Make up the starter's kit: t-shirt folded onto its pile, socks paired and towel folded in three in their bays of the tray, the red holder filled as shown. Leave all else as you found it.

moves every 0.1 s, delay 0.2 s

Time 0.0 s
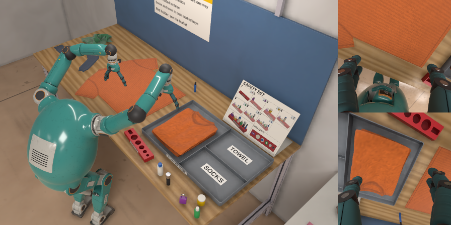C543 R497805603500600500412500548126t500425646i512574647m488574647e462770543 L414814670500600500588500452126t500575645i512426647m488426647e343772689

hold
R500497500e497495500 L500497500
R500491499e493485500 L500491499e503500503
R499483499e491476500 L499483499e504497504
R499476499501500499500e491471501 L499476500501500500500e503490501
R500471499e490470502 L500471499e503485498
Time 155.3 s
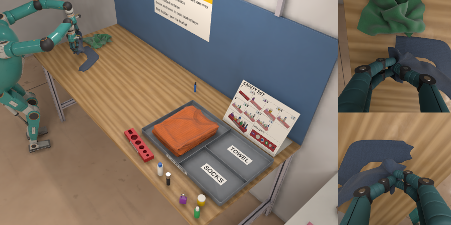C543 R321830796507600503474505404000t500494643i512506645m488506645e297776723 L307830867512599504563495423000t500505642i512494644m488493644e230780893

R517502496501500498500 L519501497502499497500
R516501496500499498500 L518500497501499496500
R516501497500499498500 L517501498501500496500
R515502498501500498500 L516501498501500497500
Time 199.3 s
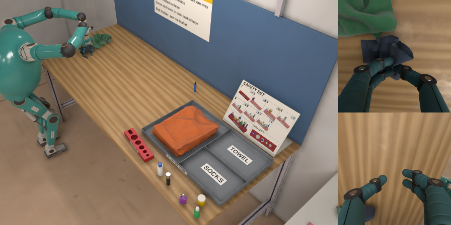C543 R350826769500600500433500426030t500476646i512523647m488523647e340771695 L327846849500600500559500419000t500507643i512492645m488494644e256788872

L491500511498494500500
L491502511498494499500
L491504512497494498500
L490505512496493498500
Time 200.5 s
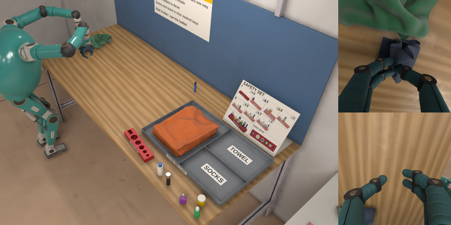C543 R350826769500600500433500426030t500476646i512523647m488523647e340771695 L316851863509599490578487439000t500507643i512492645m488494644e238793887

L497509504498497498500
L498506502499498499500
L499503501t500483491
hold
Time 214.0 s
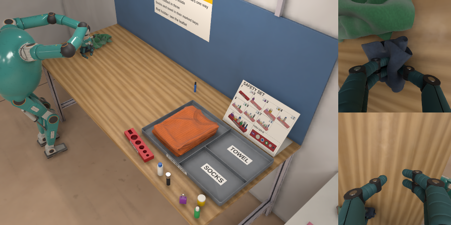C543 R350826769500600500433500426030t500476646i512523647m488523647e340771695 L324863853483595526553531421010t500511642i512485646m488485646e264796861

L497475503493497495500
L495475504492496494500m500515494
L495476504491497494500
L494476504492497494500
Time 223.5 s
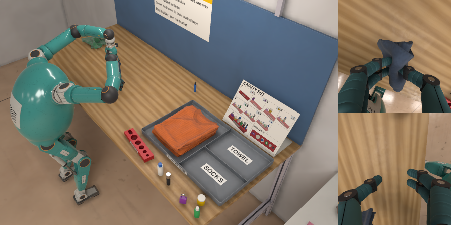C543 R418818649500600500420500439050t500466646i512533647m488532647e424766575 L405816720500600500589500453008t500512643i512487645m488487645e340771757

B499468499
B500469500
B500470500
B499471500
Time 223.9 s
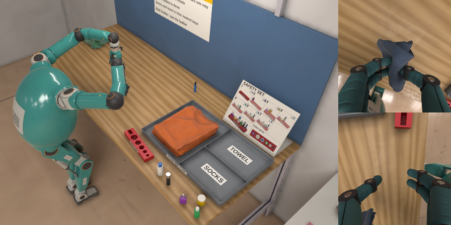C543 R427818637500600500420500440050t500466646i512533647m488532647e433766562 L414816708500600500588500453008t500512643i512487645m488487645e349771745

B499473499
B500474499
B500475500
B499477500
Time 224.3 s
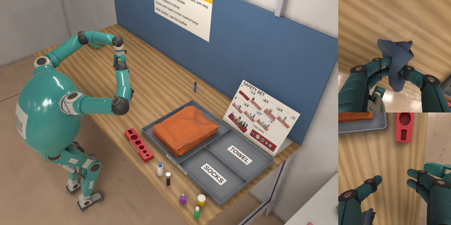C543 R435818626500600500420500440050t500466646i512533647m488532647e440766552 L421816698500600500588500453008t500512643i512487645m488487645e357771735

B499479500
B500480499
B500482500
B500483500
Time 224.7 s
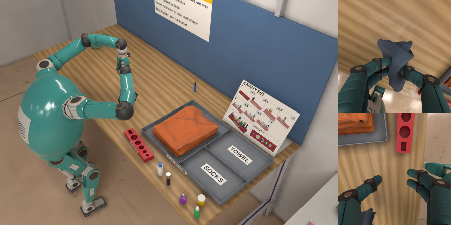C543 R441818618500600500420500440050t500466646i512533647m488532647e447766544 L428816689500600500588500453008t500512643i512487645m488487645e363771726

B500485500
B500487499
B499489500
B499490500
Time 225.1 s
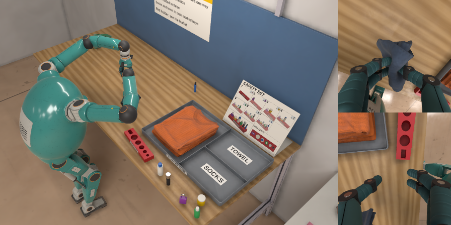C543 R446818612500600500420500440050t500466646i512533647m488532647e451766538 L432816683500600500588500453008t500512643i512487645m488487645e368771720

B500492500
B500494500
B500496500
B500497500
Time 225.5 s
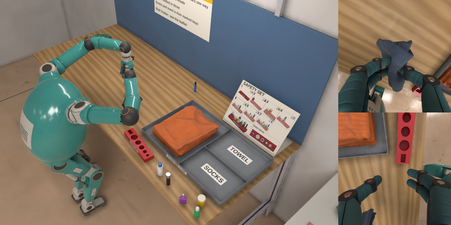C543 R448818608500600500420500440050t500466646i512533647m488532647e454766534 L435816680500600500588500453008t500512643i512487645m488487645e371771717

hold
B500499500
B500498500
B500495500
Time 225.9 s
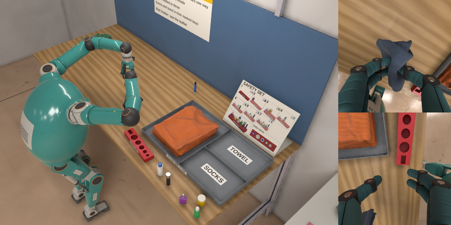C543 R449818607500600500420500440050t500466646i512533647m488532647e454766533 L436816679500600500588500453008t500512643i512487645m488487645e372771716

B500493500
B500491500
B500490500
B500489500
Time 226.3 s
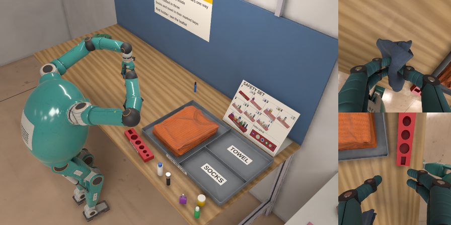C543 R450818606500600500420500440050t500466646i512533647m488532647e456766531 L437816677500600500588500453008t500512643i512487645m488487645e373771714

B500487500
B500485500
B500483500
B500481500
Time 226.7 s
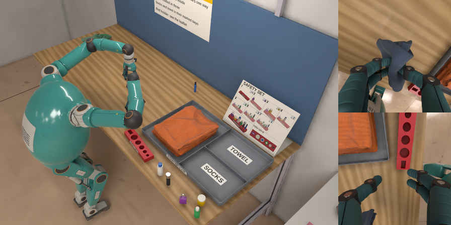C543 R453818602500600500420500440050t500466646i512533647m488532647e459766527 L440816674500600500588500453008t500512643i512487645m488487645e376771710

B500480500
B500479500
B500477500
B500476500
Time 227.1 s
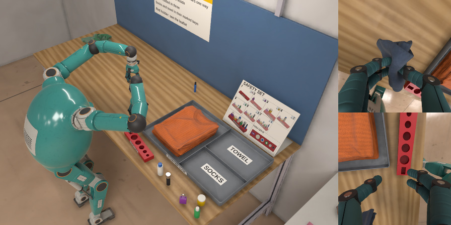C543 R458818595500600500420500440050t500466646i512533647m488532647e464766521 L445816667500600500588500453008t500512643i512487645m488487645e381771704

B499474500
B499473501
B500472501
B500470500
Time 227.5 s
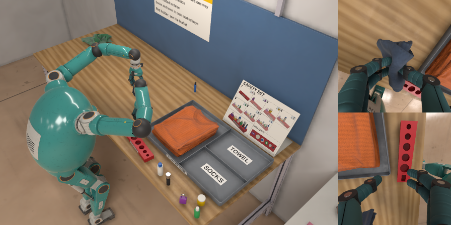C543 R464818587500600500420500440050t500466646i512533647m488532647e470766512 L451816658500600500588500453008t500512643i512487645m488487645e387771695

B500469500
B500468500
B500467500
B500466500
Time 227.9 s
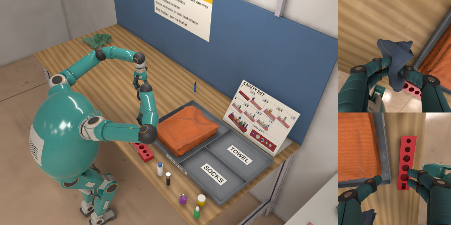C543 R472818577500600500420500440050t500466646i512533647m488532647e478766502 L459816648500600500588500453008t500512643i512487645m488487645e395771685

B500465500
B500465500
B500464500
B499463501
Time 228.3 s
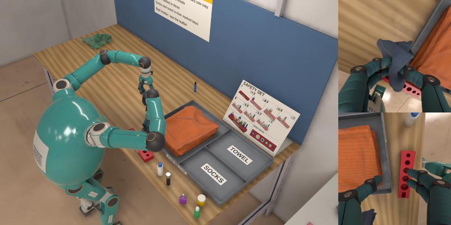C543 R481818565500600500420500440050t500466646i512533647m488532647e487766490 L468816636500600500588500453008t500512643i512487645m488487645e404771673

B499462501
B500461500
B500461500
B500461500
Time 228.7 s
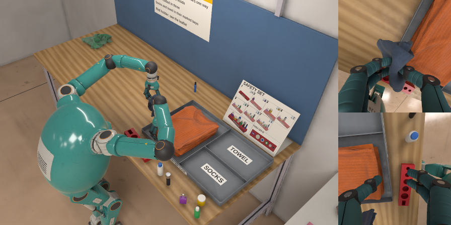C543 R491818552500600500420500440050t500466646i512533647m488532647e497766477 L478816623500600500588500453008t500512643i512487645m488487645e414771660

B500460500
B500460500
B500460501
B500459501
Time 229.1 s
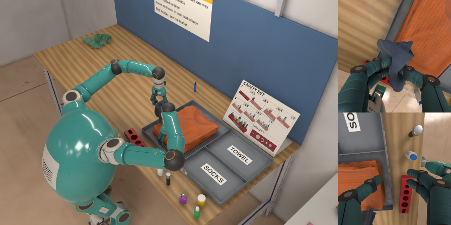C543 R502818538500600500420500440050t500466646i512533647m488532647e508766464 L488816610500600500588500453008t500512643i512487645m488487645e424771646

B499459500
B499460500
B500460500
B500460500
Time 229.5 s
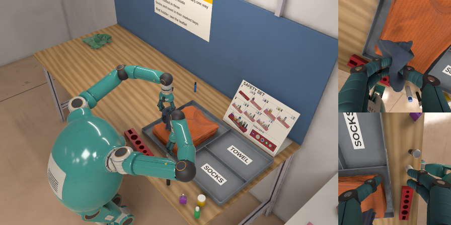C543 R513818524500600500420500440050t500466646i512533647m488532647e519766449 L499816595500600500588500453008t500512643i512487645m488487645e435771632

B500460500
B500461500
B500461500
B499462501
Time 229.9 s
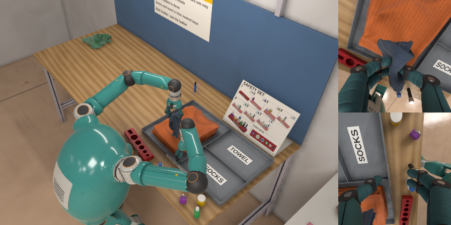C543 R524818510500600500420500440050t500466646i512533647m488532647e530766435 L510816581500600500588500453008t500512643i512487645m488487645e446771618

B499463501
B500463500
B500464500
B500464500
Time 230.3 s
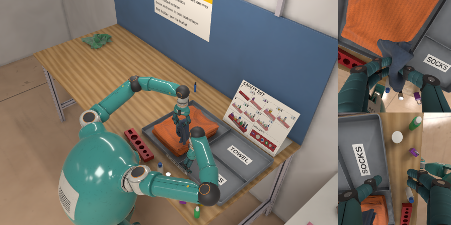C543 R534818496500600500420500439050t500466646i512533647m488532647e540766422 L520816568500600500589500454008t500512643i512487645m488487645e456771604

B500465500
B500466500
B500468500
B500469500
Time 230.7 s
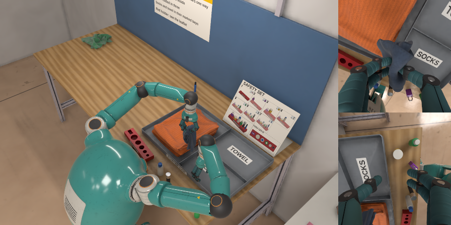C543 R544818484500600500420500439050t500466646i512533647m488532647e550766409 L530816555500600500589500454008t500512643i512487645m488487645e466771592

B500470501
B500471501
B499472500
B499473500
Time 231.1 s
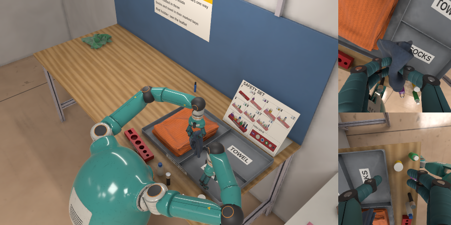C543 R552818473500600500421500439050t500466646i512533647m488532647e559766399 L539816544500600500589500454008t500512643i512487645m488487645e474771581

B500474500
B500476500
B500478500
B500479500
